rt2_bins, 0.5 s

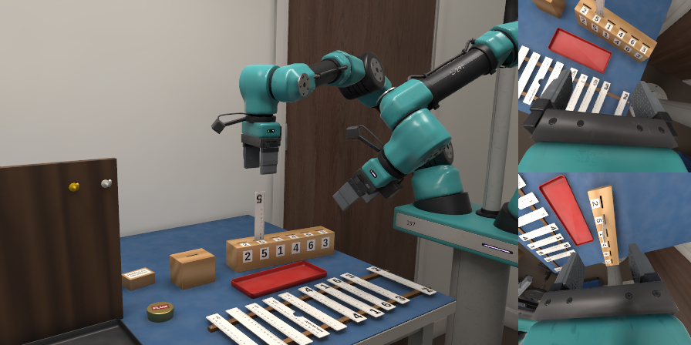R 796 -124 242, 0 -1 -100, -13 -99 1, 70. L 703 89 200, 21 -67 -71, -96 -26 -3, 94. Camera 1445 767 434, -58 -79 -19, -81 59 1

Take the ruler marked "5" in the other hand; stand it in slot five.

1 128 128 128 128 128 128 65 128 128 128 128 128 128 0
